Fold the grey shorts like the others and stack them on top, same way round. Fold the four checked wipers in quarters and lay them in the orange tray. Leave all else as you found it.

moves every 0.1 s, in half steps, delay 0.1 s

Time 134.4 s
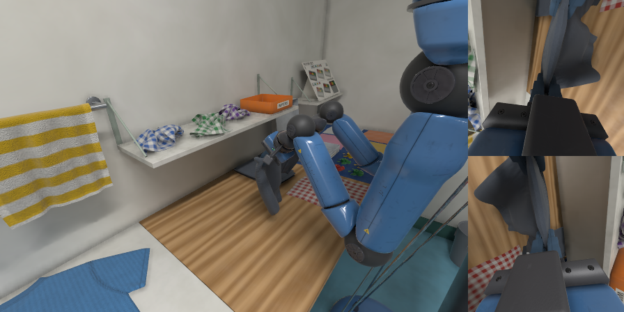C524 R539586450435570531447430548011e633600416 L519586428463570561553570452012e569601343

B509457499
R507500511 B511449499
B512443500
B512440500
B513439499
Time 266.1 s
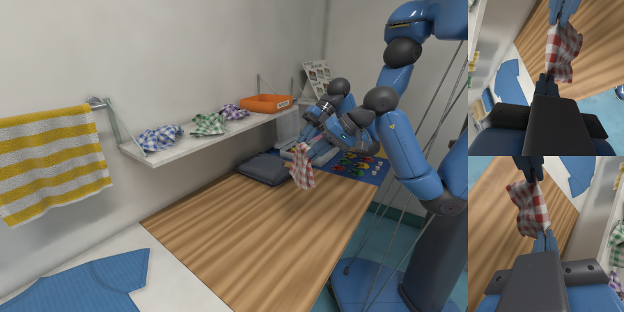C524 R550568431436571471425434500006e630592464 L550568404436571530575567499005e629593372

R461422510500502523500 L459422509501502520500
R462424512499502521500 L460422513501502520500
R465426516501502518500 L462426514501502520500
R471438516500502516500 L471438516500502516500
R477450514500502515500 L479450514499502513500
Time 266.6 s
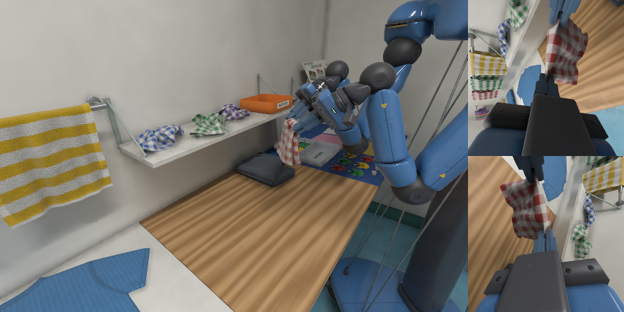C524 R541549434425560473438422501005e618587461 L540549407426559531562578499005e616588377

R486466510 L486466510501500510500
R493480506499502504500 L493480506500500506500
R497490503501500504500 L497490503
R500496500501500502500
hold
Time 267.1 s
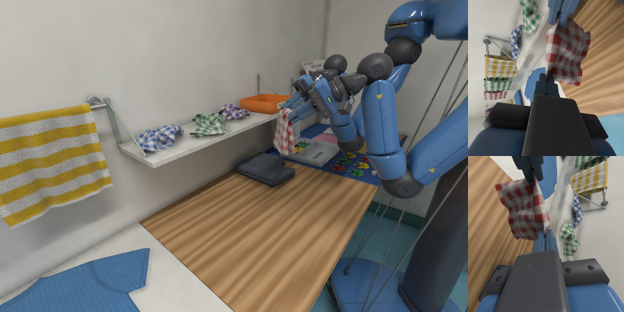C524 R538543436421555473443418502005e612585460 L537543409423555531558582498005e610585380

hold
hold
hold
L502498499501500502500
hold
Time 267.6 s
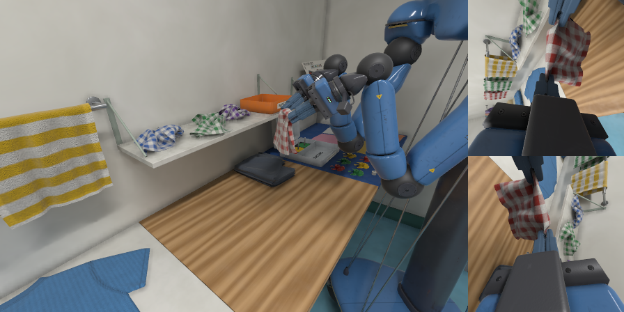C524 R538543436421555473443418502005e612585460 L537543409423555531557582498005e610585380

hold
L500500500
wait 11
R500496500 L500496500
R500486500e500488500 L500486500e498486501
R500472500e502472501 L500472500e502472499
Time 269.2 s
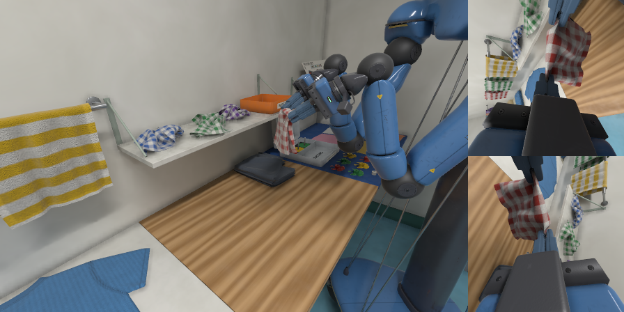C524 R538542436421555473443418502005e612585460 L537542409422555531557582498005e610585380

R502460499e502460499 L502460499e500460500
R502452501e493456498 L502452499e492454502
R502452501e491456498 L502452499e490456503
R500458500e498460499 L500458500e496460501
R498462499e502462499 L500462500e502462499
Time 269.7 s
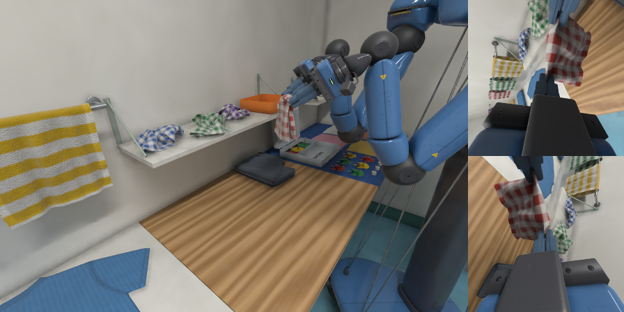C524 R538530436421555473443418502005e611574460 L537530409422555531557582498005e608574381

R500460500e500460500 L500460500e500460500
R502460499e502462501 L502460499e500460500
R502462499e502462501 L502462501e502462499
R500462500e502462501 L501462502e502462499
R500460500e502462501 L500460500e500460500
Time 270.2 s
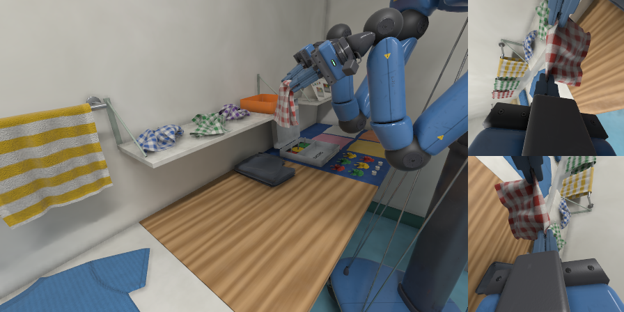C524 R538518436421555473443418502005e611561460 L537518409422555531557582498005e608561381

R500466500e509464502 L500466500e507464496
R500480500e516476504 L500480500e513474494
hold
L502498499
hold
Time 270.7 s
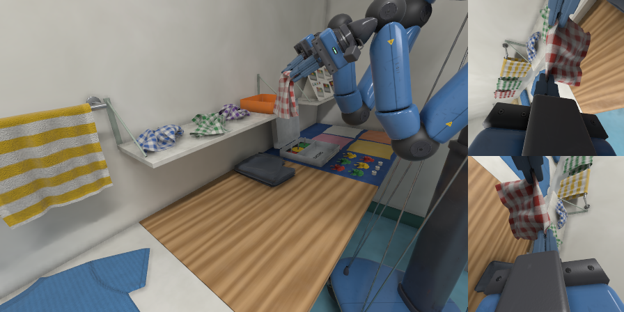C524 R538514436421555473443418502005e613555460 L537514409422555531557582498005e610555380

hold
hold
hold
hold
hold
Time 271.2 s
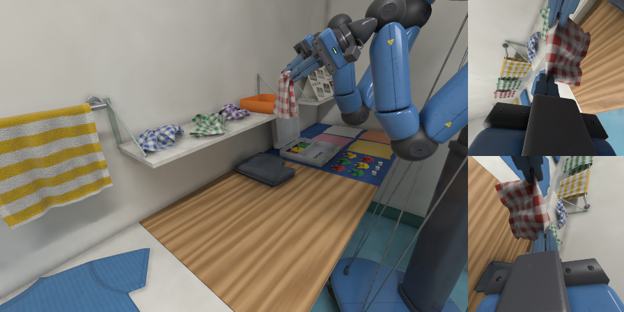C524 R537514436421555473442418502005e612555460 L537513409422555531557582498005e610556380

hold
hold
hold
B500500498
B500499490
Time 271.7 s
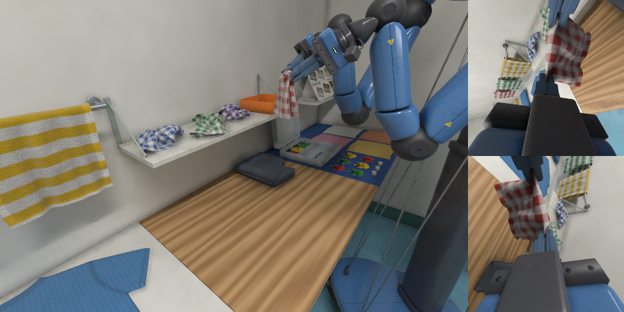C524 R538514436421555473443418502005e612555460 L537513409422555531557582498005e610556380

B501498478
B502497466
B503496455
R500500506 B503495446
B503494438
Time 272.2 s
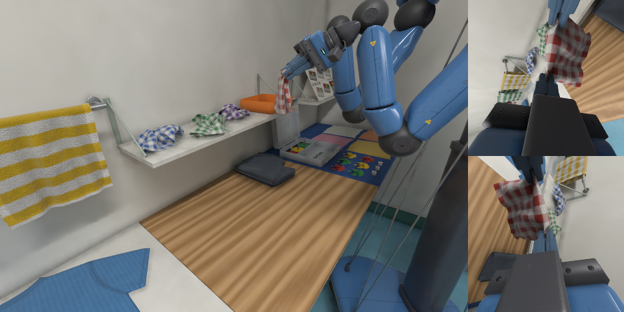C524 R540513453418555483443418509005e616555467 L536513427427555541556582491005e606556388

B503493432
B503493428
B503493427
B503493426
B503493427
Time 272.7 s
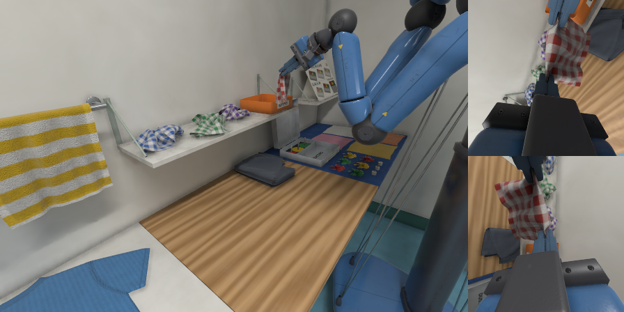C524 R553514492417555506448418524005e630555484 L542513467440555559552582476005e599556410

B503494431
B503494438
B502495446
B502496454
B502497464
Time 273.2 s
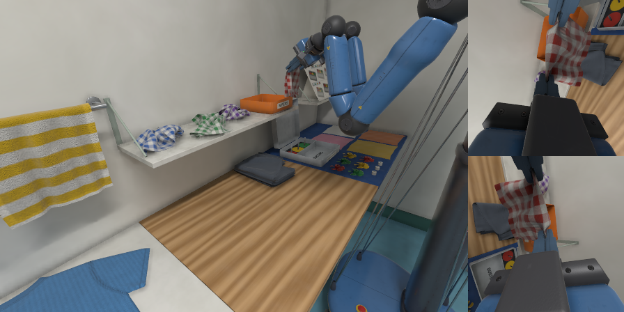C524 R573514522420555526455418536005e647555496 L557513501456555571545582464005e598556432

B501498476
B500499488
hold
R499498496
hold
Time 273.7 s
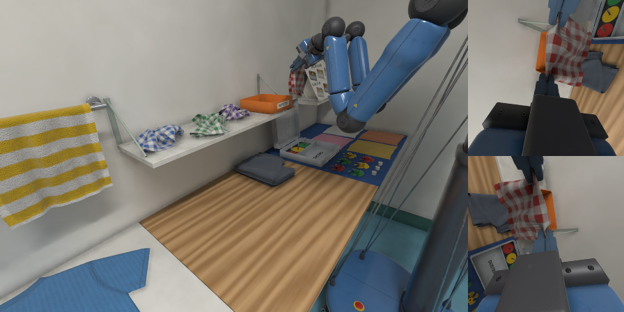C524 R580514529422555531457418539005e653555499 L562513509461555574542582462005e599556439

hold
hold
hold
R497500505 L497500505
R490500509 L488500509
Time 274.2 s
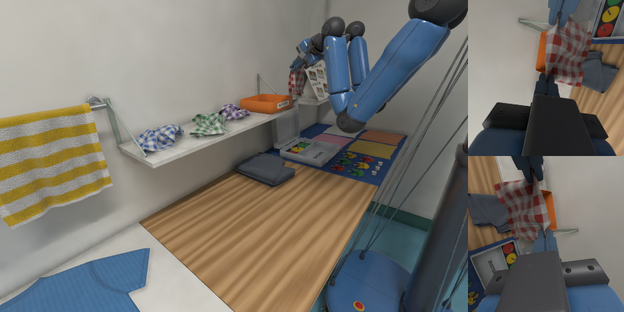C524 R580513529422555531457418539005e652555499 L562513509461555574542582462005e599556439

R478498518 L478498518
R468500527499500498500 L468500527499500498500
R459502538498500499500 L459502538498500499500
R450500547 L450500547498500499500
R448502551498500499500 L447500550
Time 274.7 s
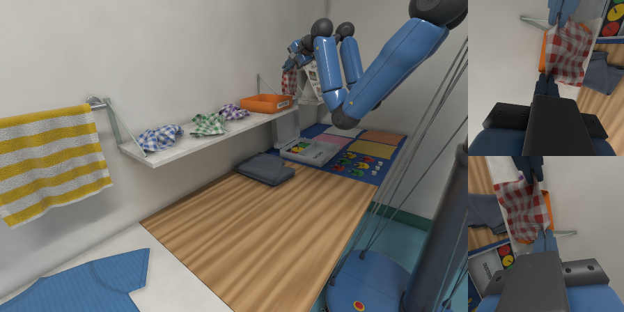C524 R571514536423556530457419539005e649553502 L553514516462556573543581461005e595553442

R448500551 L447500550499502498500
R447500550500502500500 L445500550499502498500
R445500548500502500500 L445500550498500499500
R445500550 L447500548
R448500551498500499500 L445502550
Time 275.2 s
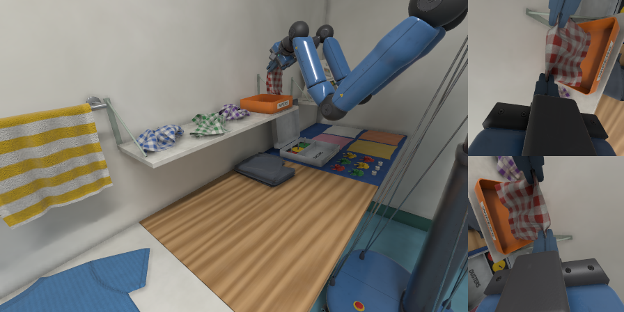C524 R556514550424557530456420540005e642546509 L538514530463558573545579459005e587546449

R447502550 L445504550500500500500
R445504550 L445504550
R446506552 L445504550500500500500
R447508550 L447508550
R452520544 L454520544500500500500
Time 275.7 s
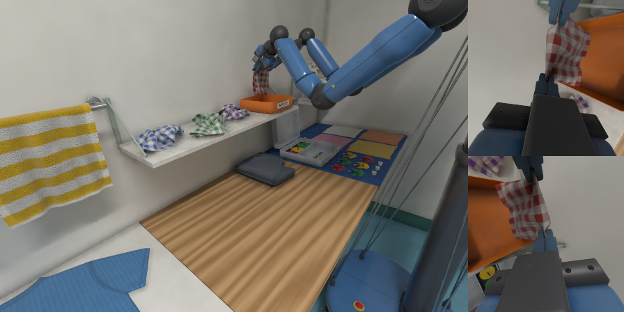C524 R540516565424559529455421541005e635537517 L522515545464559572545579459005e579537455

R460536536500500500500 L460536538
R471554524 L472554526
R485566514 L485566514
R500570500498502499500 L502570499498500499500
R513564488497502497500 L513564488497500497500
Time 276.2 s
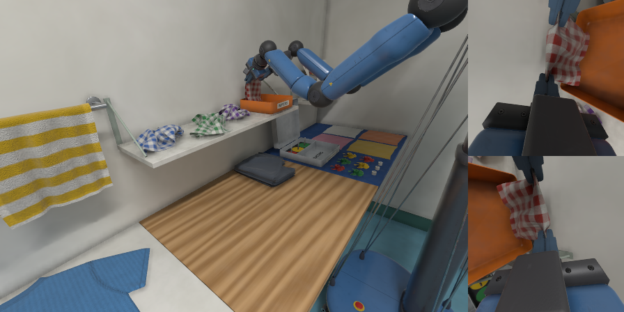C524 R532529572425559529454421542005e634535519 L513529552464559572546579458005e577534456

R525548477494500493500 L525548479494500493500
R530528473492500492500 L530528473492500492500
R523512479494500493500 L523512477494502493500
R515506486 L515506486497502497500
R506502492498500499500 L507502494498500499500
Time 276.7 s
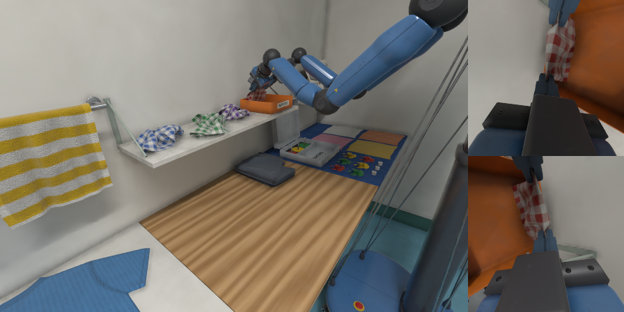C524 R538539567428564526450426545005e638541515 L519539547468564569550574455005e581541452

hold
R499500502499500498500
hold
hold
hold
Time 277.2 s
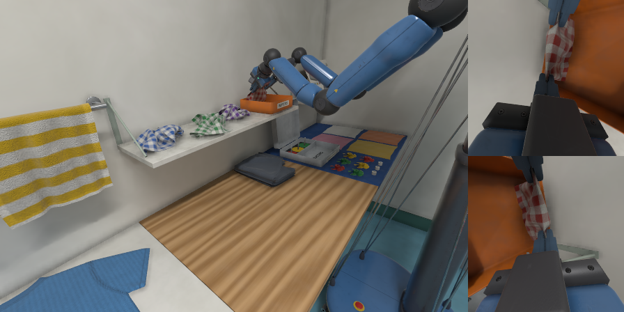C524 R538539567429565525449427546005e638541515 L520539547468565569550573454005e581541452

R501498498
hold
L501498498
hold
hold
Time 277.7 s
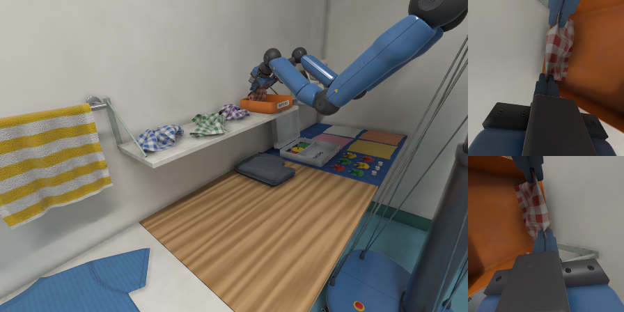C524 R538539567429565525449427546005e638541515 L520539546468565569550573454005e581541451

L500500500
hold
R500498500 L500496500
R499494502501500502500 L500494500
R497486505503500503500 L497488503502500501500
R493478506503500505500 L493478506503500505500
R487474512506500507500 L487474512506500507500
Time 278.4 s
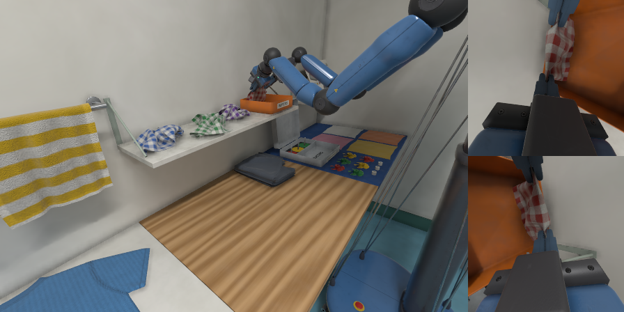C524 R537537567428564526451426545005e638540516 L519537547467564569550574455005e580540452

R479474520508500508500 L479474520508500508500
R472480526506502509500 L470480527506500509500
R467492532503502505500 L467492530504500507500
R480504520 L480504518
R509516494499500498500 L507516494499500498500
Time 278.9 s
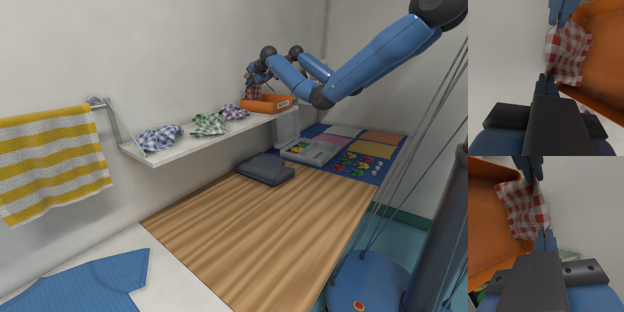C524 R531533573424558529455421541005e635536518 L513532553463558572545579459005e578536455

R528516474497500497500 L528516474497500497500
R538508465495500497500 L538508465495500495500
R540506462495500495500 L540504464495500495500
R536510465494500493500 L539508467494502493500
R533514468494500491500 L535516468494502491500
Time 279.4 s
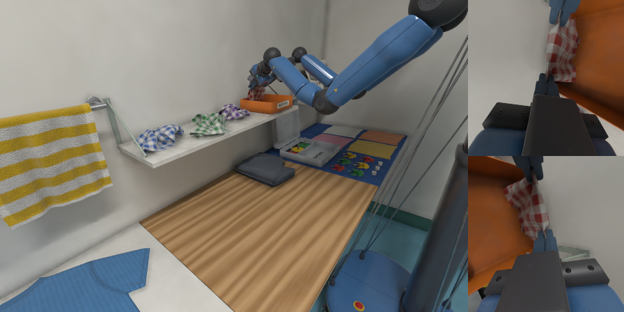C524 R537536567426561528453423543005e639541515 L519536547465561571547577457005e581541451

R531520471491500490500 L531520471491500490500
R531526471489500489500 L532526473489500489500
R531528471488500487500 L532528473486500487500
R530532471486500485500 L530532473486500485500
R525536477483500484500 L525536477485500483500
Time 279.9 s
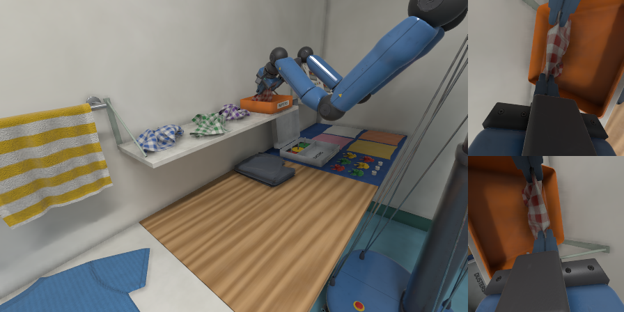C524 R546542559433570522446432550005e643546512 L528542539472571565555567450005e585546448

R520540482482500480500 L520540480482500480500
R517540485482500478500 L516542483480500479500
R511540489480500479500 L513540488480502479500
R510538491480500479500 L510538491480502479500
R509534494482500480500 L506532492482500480500
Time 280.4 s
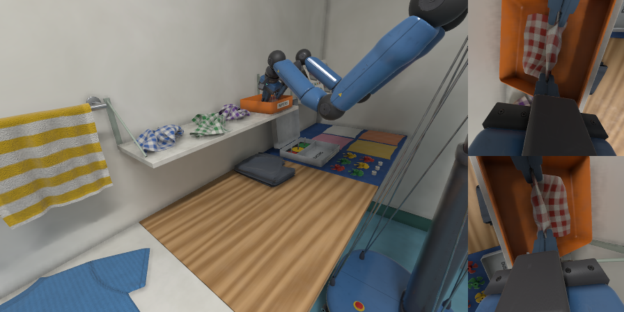C524 R552554554449586507434456561005e641544513 L534554533488586550566545440005e583543449

R507526494485500483500 L507526494485500483500
R505518495489500489500 L505518495489500489500
R503510497494500493500 L503510497494500493500
R502506499497500497500 L501506498497500497500
R502502499
